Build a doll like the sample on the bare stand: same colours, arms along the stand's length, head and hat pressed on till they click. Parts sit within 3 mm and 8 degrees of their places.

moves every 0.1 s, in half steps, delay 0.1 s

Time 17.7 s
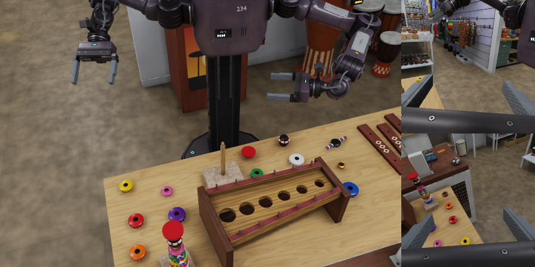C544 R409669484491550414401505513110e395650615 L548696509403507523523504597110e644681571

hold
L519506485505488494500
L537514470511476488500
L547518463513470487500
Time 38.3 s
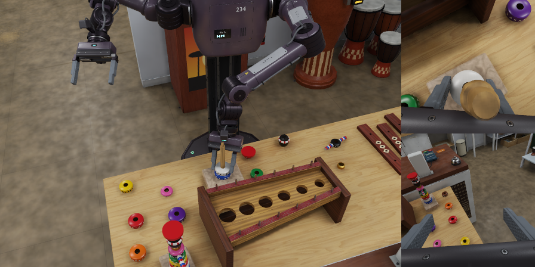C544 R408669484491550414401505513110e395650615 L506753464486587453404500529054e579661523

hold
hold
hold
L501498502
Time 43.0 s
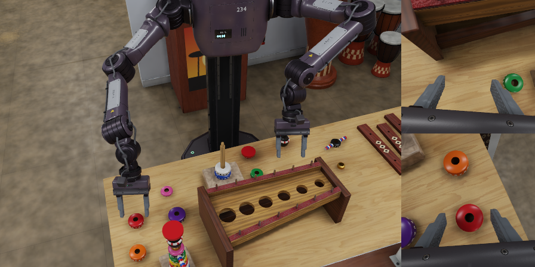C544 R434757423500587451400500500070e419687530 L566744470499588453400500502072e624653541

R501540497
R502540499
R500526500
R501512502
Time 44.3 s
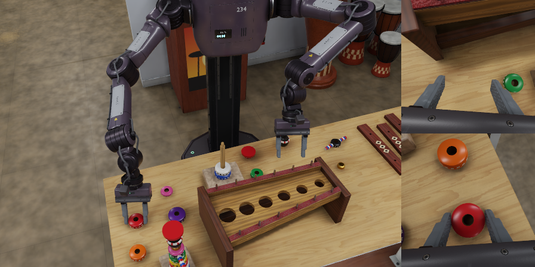C544 R434766422500588452400500500052e422690529 L566744470499588453400500502072e624653541

hold
R513472508500498500500
R527446518
R542428527500496500500
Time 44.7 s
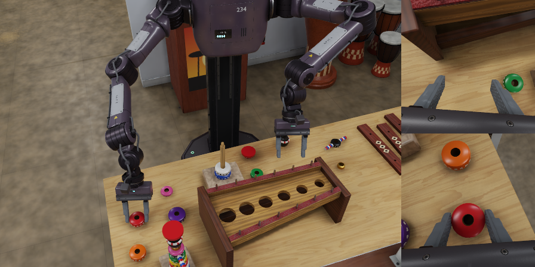C544 R436762423500588452400500499052e421689530 L566744470499588453400500502072e624653541

R555424535500494500500
R565424538500494500500
R569428540500496500500
R570432542500496500500
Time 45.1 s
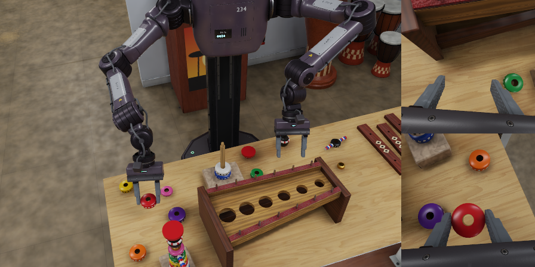C544 R448746430502587451400499495052e416686532 L566744470499588453400500502072e624653541

R573434542502494499500
R577436545502494499500
R578438546500494500500e515478480
R579442545500494500500e511458478
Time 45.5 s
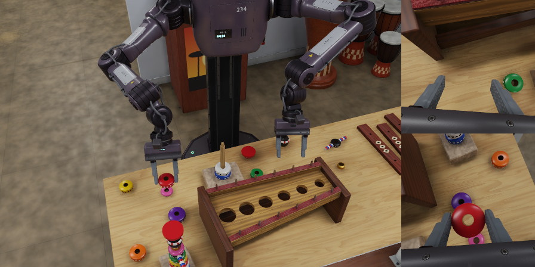C544 R464733439504587451400500491052e416683531 L566744470499588453400500502072e624653541

R579446545500494500500e516448474
R580448547500494500500e521446474
R583452550502494499500e525440473
R584458552502494499500e532438473
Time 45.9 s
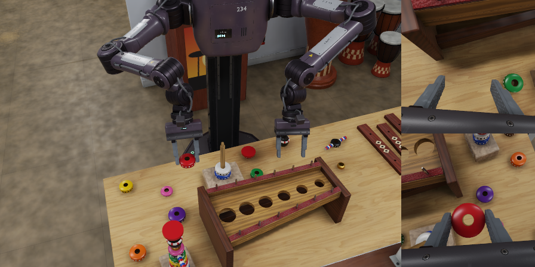C544 R481721449506587451401500487052e418673527 L566744470499588453400500502072e624653541

R584464552500494500500e539438471
R584476552501494502500e544438475
R582486548e547442477
R563500539502496499500e544456482
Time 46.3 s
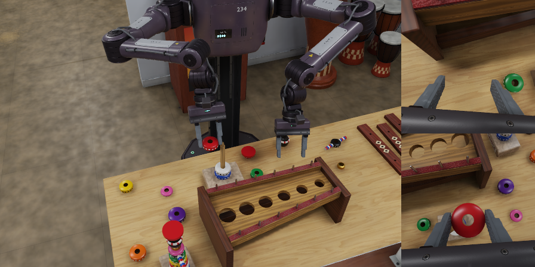C544 R499715460508587452401499483052e425659522 L566744470499588453400500502072e624653541

R542508527e529472490
R520506515e515488494
hold
R499500503
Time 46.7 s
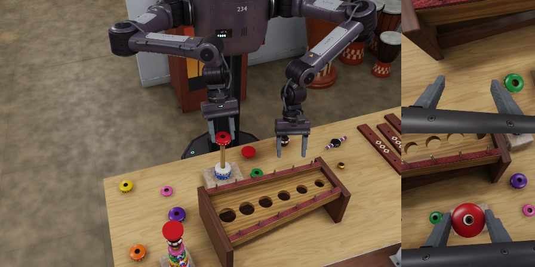C544 R508716465509588453402500482052e432651519 L566744470499588453400500502072e624653541

hold
hold
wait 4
R498506504
R498516504e504496499
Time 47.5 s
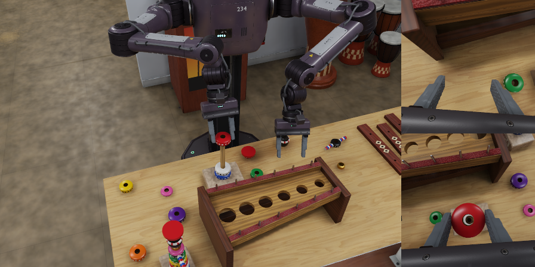C544 R508716465509588453402500482052e432652519 L566744470499588453400500502072e624653541

R499522503e504494499
R501522504e502500499
R501528504e505506497
R499536503
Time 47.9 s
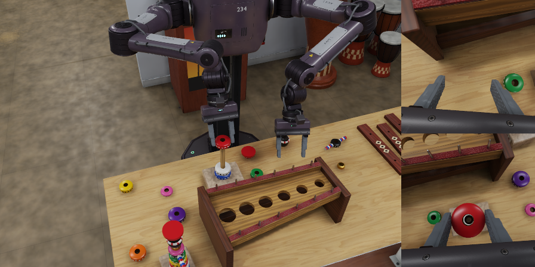C544 R508721465509588453402500481052e432651519 L566744470499588453400500502072e624653541

R499548503
R499558503
R499564503
R501564502
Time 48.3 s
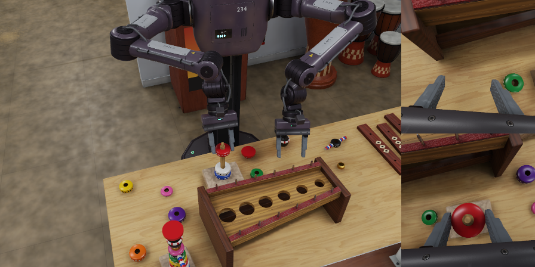C544 R507731465509588453402500482052e432655519 L566744470499588453400500502072e624654541

R499564503
R499560503
R499542503
R499520503498500501517
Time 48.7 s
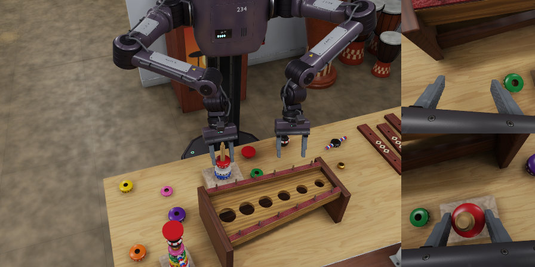C544 R507746465509588453402500482052e433663518 L566744470499588453400500502072e624653541

R499506503
hold
hold
hold
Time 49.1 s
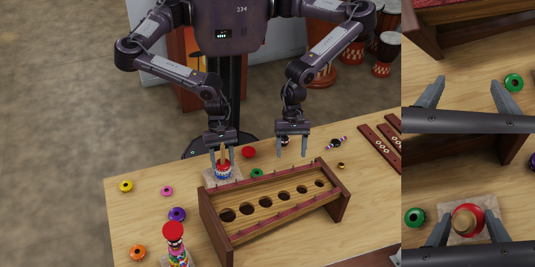C544 R507749465508587452402499482053e433664518 L566744470499588453400500502072e624653541

hold
hold
hold
R491484526500502500500
R481468550500506500500
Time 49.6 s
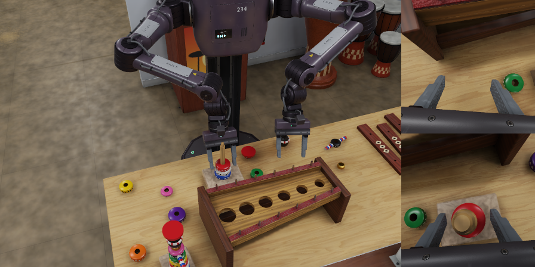C544 R508749465508588452402499482069e433664518 L566744470499588453400500502072e624654541

R462460565500508500500
R441460569500510500497
R419466555500510500500
R404478537500510500500
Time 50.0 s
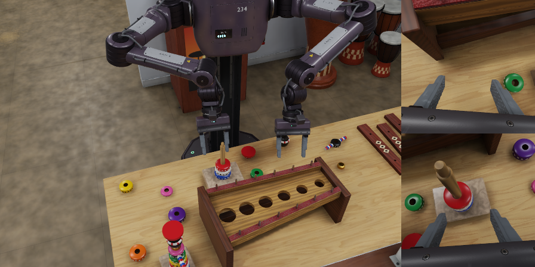C544 R500741478506587452401500487069e425661522 L566744470499588453400500502072e624653541

R398490517500510500500
R395500502500510500500
R394508490501510502500
R397514483500510500500
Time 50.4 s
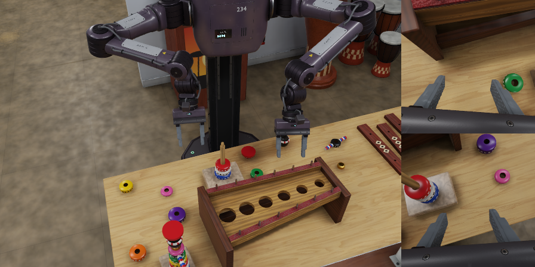C544 R477738482503587451400500495066e407661537 L566744470499588453400500502072e624654541

R401518476500510500500
R402520470500510500500
R404522466500508500500
R406526465500508500500
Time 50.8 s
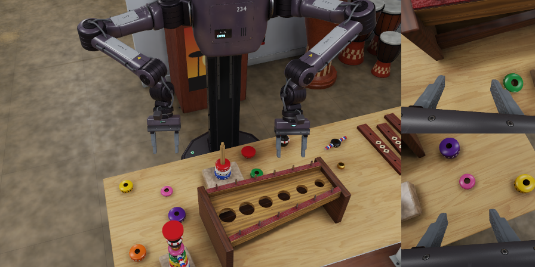C544 R455742476499587452400500502066e396664552 L566744470499588453400500502072e624654541

R409530463500510500500e494500516
R411530459498510501500
R415532457498510501500
R422536461500510500500
